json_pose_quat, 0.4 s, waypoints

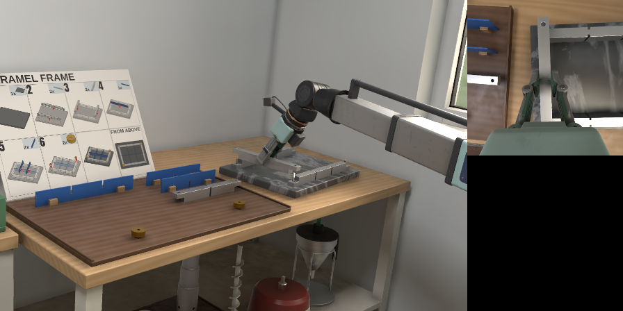R 933 -128 77, 54 6 -84, 11 -99 0, 20. Base. Camera -152 1133 521, 67 -70 -26, -70 -71 9
{"arm": {"position": [0.933, -0.128, 0.077], "rotation": [0.015, -0.957, -0.051, -0.285], "gripper": 0.020}, "base": [0.000, 0.000, 0.000]}

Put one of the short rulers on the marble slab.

{"arm": {"position": [0.933, -0.128, 0.073], "gripper": 0.000}}
